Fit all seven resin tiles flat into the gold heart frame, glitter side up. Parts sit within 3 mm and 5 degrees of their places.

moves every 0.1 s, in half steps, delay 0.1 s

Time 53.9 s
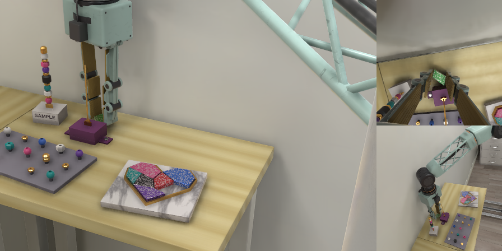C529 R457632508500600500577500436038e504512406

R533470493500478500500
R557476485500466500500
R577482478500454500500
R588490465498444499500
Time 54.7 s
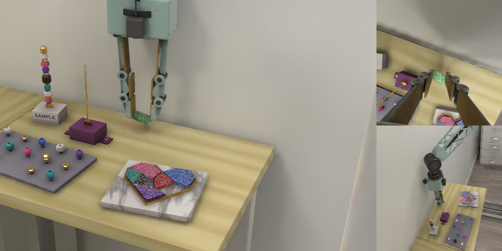C529 R481626498498600502599502487038e518482401

R538500405495438496500
R527498401497438497500
R519498400497438497500
R514500396495438496500
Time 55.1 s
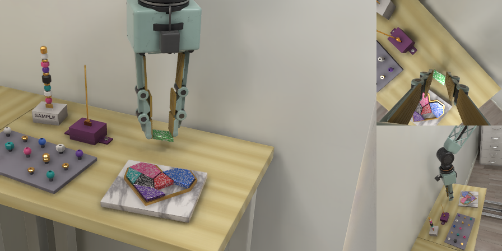C529 R490626479499600502595501532038e522465392

R510502395494440498500
R509504398494440498500
R509504403496442499500
R509506420496452499500
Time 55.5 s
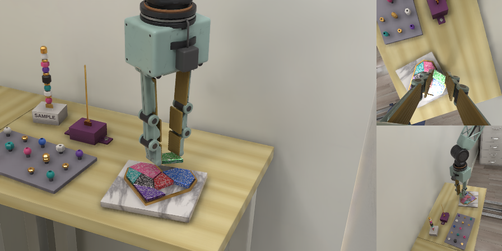C529 R493626457499600502572499569038e522453383

R511506438494462498500
R508504462494476498500
R503504480496488499500
hold
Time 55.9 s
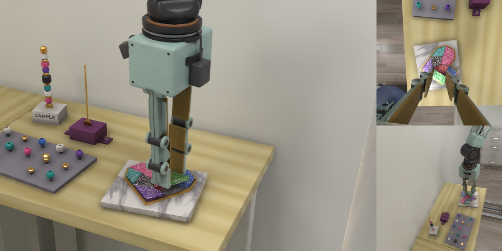C529 R495627443500600501549499587038e522447378

hold
hold
hold
hold
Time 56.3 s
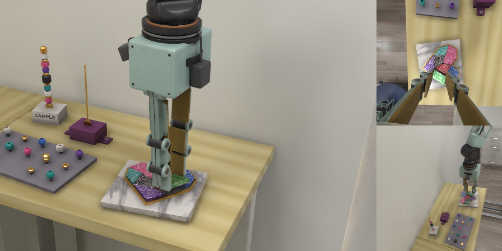C529 R495627443500600500548500588038e522447378

R500502500
R500504500499500497500
R500508500
R497508501
R499508502
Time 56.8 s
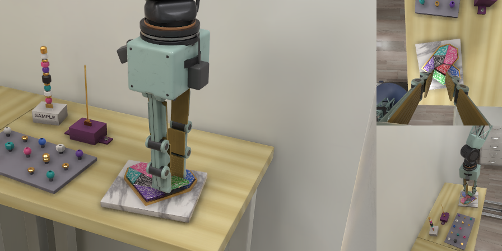C529 R495628443501600499548500588038e521448379

R500506500
hold
R500502500
hold
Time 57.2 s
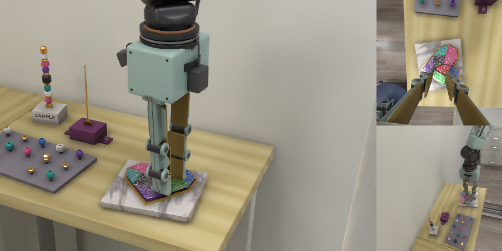C529 R495629443501600500548500588038e521449380

hold
hold
R500500500500498500510
R500500500500498500508
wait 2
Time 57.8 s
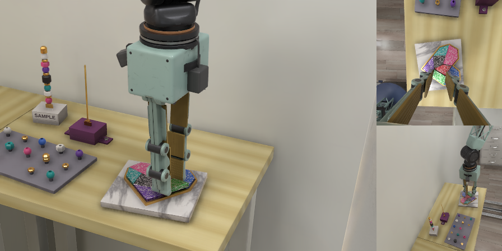C529 R495629443501600500547500588040e521449380

hold
R500496500
R500488500500502500540
R500476500500502500540
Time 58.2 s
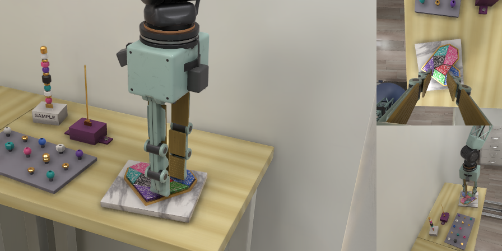C529 R495629443501600500547500588046e521449380

R500466500500500500540
R500454500500498500540
R501448498500500500540
R500442500500500500540
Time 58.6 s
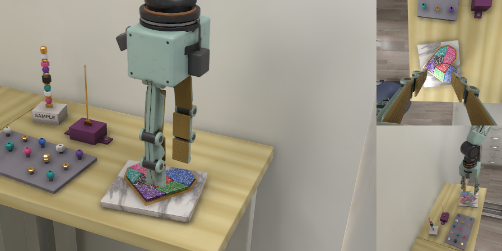C529 R495621443501600500547500588081e522445376

R500444500498500499540
R500450500498500499531
R500456500
R500468500
